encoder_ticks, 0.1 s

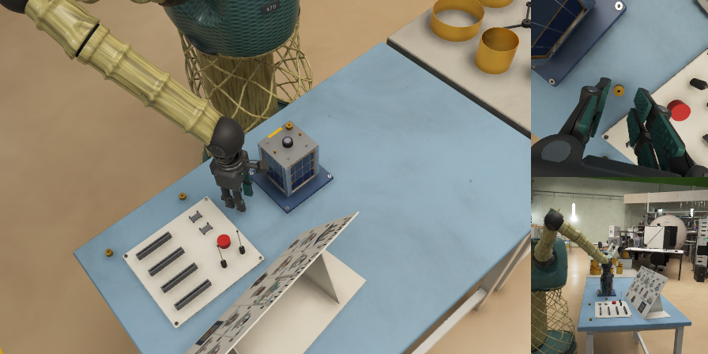R joints 143 44 17 118 -65 -50 1, 638 -348 944, 1 1 -100, 64 -77 0, 34. Torso joints 635. Base. Camera 1339 -561 2056, -53 22 -82, 49 87 -8
3679,2544,2236,3388,1304,1482,2061,34,635,0,0,2048

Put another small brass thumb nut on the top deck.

3674,2542,2235,3388,1301,1488,2064,34,635,0,0,2048
